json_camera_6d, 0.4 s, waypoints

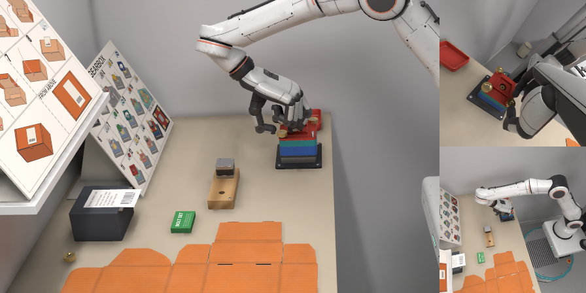R 156 -31 1814, 12 90 43, 99 -7 -12, 13, tips 23 42 155, 25 90 156, 9 63 96, -14 58 84, -31 58 76. Base. Camera 1677, -9 -89 -44
{"arm": {"position": [0.156, -0.031, 1.814], "rotation": [0.075, -0.437, 0.896, 0.990, -0.074, -0.119], "gripper": 0.013, "thumb": [0.023, 0.042, 0.155], "index": [0.025, 0.090, 0.156], "middle": [0.009, 0.063, 0.096], "ring": [-0.014, 0.058, 0.084], "little": [-0.031, 0.058, 0.076]}, "base": [0.000, 0.000, 0.000]}

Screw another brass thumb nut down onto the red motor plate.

{"arm": {"position": [0.158, -0.033, 1.814], "rotation": [-0.765, -0.225, 0.604, 0.634, -0.430, 0.643], "gripper": 0.014, "thumb": [0.023, 0.042, 0.155], "index": [0.024, 0.091, 0.156], "middle": [0.009, 0.062, 0.104], "ring": [-0.014, 0.057, 0.093], "little": [-0.030, 0.055, 0.083]}, "base": [0.000, 0.000, 0.000]}
